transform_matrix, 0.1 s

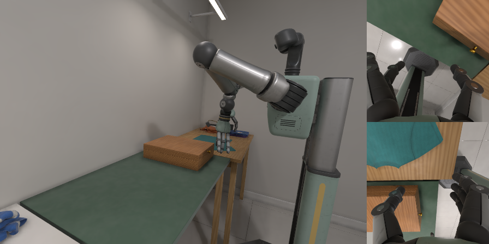R 402 -264 198, 0 0 -100, -100 -8 0, 99, tips 0 -60 145, 23 58 147, 0 57 147, -23 58 147. L 349 102 157, 8 3 -100, 45 -89 1, 99, tips 0 59 146, 23 -102 130, 0 -57 147, -23 -103 129. Base. Camera 101 1031 437, 45 -88 -16, -88 -46 5
right matrix: 0.084 -0.996 0.000 0.402 -0.996 -0.084 0.002 -0.264 -0.002 -0.001 -1.000 0.198; gripper: 0.099; thumb: 0.000 -0.060 0.145; index: 0.023 0.058 0.147; middle: 0.000 0.057 0.147; ring: -0.023 0.058 0.147
left matrix: 0.888 0.452 0.081 0.349 0.451 -0.892 0.033 0.102 0.087 0.007 -0.996 0.157; gripper: 0.099; thumb: 0.000 0.059 0.146; index: 0.023 -0.102 0.130; middle: 0.000 -0.057 0.147; ring: -0.023 -0.103 0.129
base: 0.000 0.000 0.000

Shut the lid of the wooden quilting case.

right matrix: 0.082 -0.997 -0.001 0.398 -0.997 -0.082 0.000 -0.261 0.000 0.001 -1.000 0.200; gripper: 0.100; middle: 0.000 0.058 0.147
left matrix: 0.870 0.491 0.053 0.349 0.490 -0.871 0.027 0.120 0.059 0.002 -0.998 0.170; gripper: 0.100; thumb: 0.000 0.060 0.145; index: 0.023 -0.103 0.130
